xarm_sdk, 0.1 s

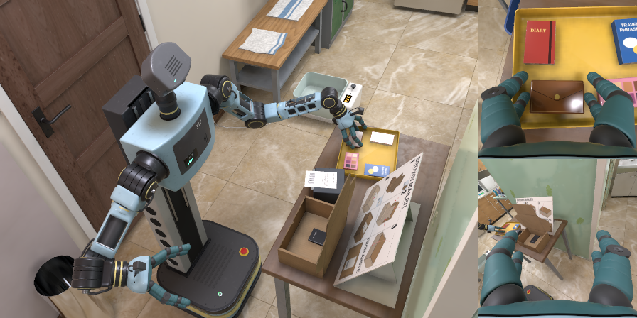R 374 -442 393, 76 53 -37, 47 -85 -24, 112, tips 19 -66 131, 19 66 131, -19 66 131, -19 -66 131. L 533 514 36, 57 8 -82, 14 -99 0, 86, tips 19 51 131, 19 -51 131, -19 -53 131, -19 52 131. Base. Camera 824 -773 1348, -39 55 -74, 88 46 -11
right.set_servo_cartesian([374.1, -442.1, 392.6, -146.8, -63.7, -1.5])
right.set_gripper_position(850)
right.move_thumb(18.6, -65.8, 131.2)
right.move_index(18.6, 65.7, 131.2)
right.move_middle(-18.6, 65.7, 131.2)
right.move_ring(-18.6, -65.7, 131.2)
left.set_servo_cartesian([532.8, 514.1, 36.1, -180.0, -34.9, 8.0])
left.set_gripper_position(652)
left.move_thumb(18.6, 51.1, 130.7)
left.move_index(18.6, -50.8, 131.4)
left.move_middle(-18.6, -53.0, 131.0)
left.move_ring(-18.6, 52.2, 130.8)
base.move(0.0, 0.0, 0.0)

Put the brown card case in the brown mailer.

right.set_servo_cartesian([373.9, -442.2, 392.5, -146.8, -63.7, -1.5])
left.set_servo_cartesian([532.3, 489.5, 68.8, -179.9, -34.9, 7.5])
left.set_gripper_position(656)
left.move_thumb(18.6, 51.2, 130.6)
left.move_index(18.6, -51.2, 131.4)
left.move_middle(-18.6, -48.0, 132.0)
left.move_ring(-18.6, 47.6, 131.5)
base.move(0.0, 0.1, 0.0)
